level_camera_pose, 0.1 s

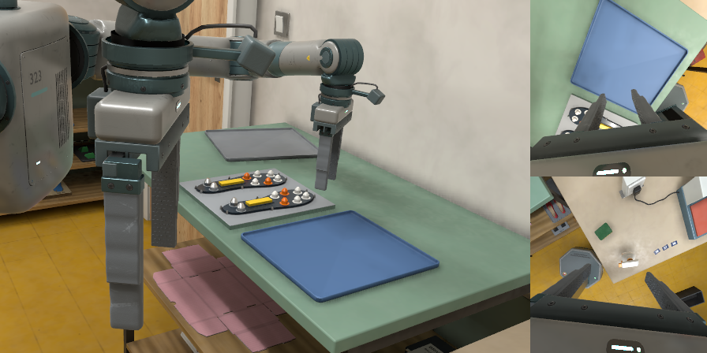R -86 274 470, 0 100 0, -5 0 -100, 128. L 161 448 1190, -1 100 0, -37 0 -93, 60. Base. Camera 595, 2 36 93, 100 -7 0
R479568367500600500495500400128 L540612548499600500463500407060 B500500500

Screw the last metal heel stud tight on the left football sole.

R479569367 L544612545500600500463500407060
